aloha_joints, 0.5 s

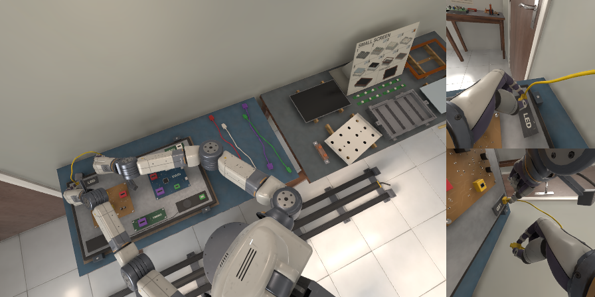R joints 73 6 -76 58 26 -43 -5, 790 24 132, 67 -31 -68, 50 86 10, 3, tips 17 33 124, 16 58 126, 6 45 62, -10 43 56, -22 42 51. L joints 55 7 -32 51 -8 -58 105, 834 181 77, 59 -32 -74, -47 -88 0, 2, tips 15 -35 124, 16 -59 125, 7 -45 63, -10 -43 56, -22 -42 51. Torso joints 663. Base. Camera 203 11 1166, 18 -32 -93, -81 -59 4
[0.953, 0.120, -0.559, 0.892, -0.132, -1.016, 1.829, 0.02, 0.015, -0.035, 0.124, 0.016, -0.059, 0.125, 0.007, -0.045, 0.063, -0.010, -0.043, 0.056, -0.022, -0.042, 0.051, 1.266, 0.109, -1.322, 1.021, 0.446, -0.749, -0.085, 0.03, 0.017, 0.033, 0.124, 0.016, 0.058, 0.126, 0.006, 0.045, 0.062, -0.010, 0.043, 0.056, -0.022, 0.042, 0.051, 0.663, 0.000, 0.000, 0.000]

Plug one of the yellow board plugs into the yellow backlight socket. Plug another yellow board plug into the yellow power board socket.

[0.953, 0.119, -0.560, 0.884, -0.134, -1.011, 1.830, 0.00, 0.017, -0.048, 0.120, 0.018, -0.046, 0.121, 0.007, -0.045, 0.063, -0.011, -0.043, 0.056, -0.022, -0.042, 0.051, 1.266, 0.108, -1.322, 1.018, 0.447, -0.748, -0.086, 0.00, 0.017, 0.043, 0.122, 0.017, 0.048, 0.122, 0.006, 0.045, 0.062, -0.011, 0.044, 0.055, -0.022, 0.042, 0.051, 0.663, 0.000, 0.000, 0.000]
